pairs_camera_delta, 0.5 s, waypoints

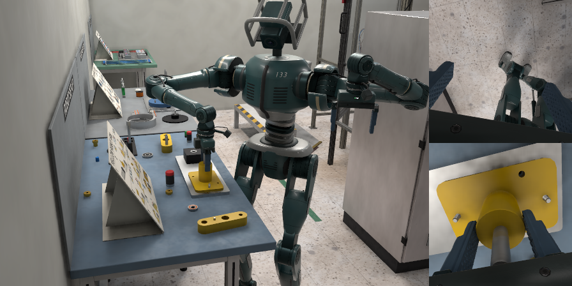R -35 87 1674, -1 94 35, 24 34 -91, 53. L 446 -48 1383, -1 94 35, -98 -7 17, 110. Base. Camera 1608, 0 -94 -35

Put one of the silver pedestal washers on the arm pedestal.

R: position x=+0 y=-5 z=-2 rotation rx=-0.1 ry=+0.0 rz=+0.0 grip=+10 | L: position x=+0 y=+0 z=+0 | base forward=+0 left=+0 turn_left=+0.0
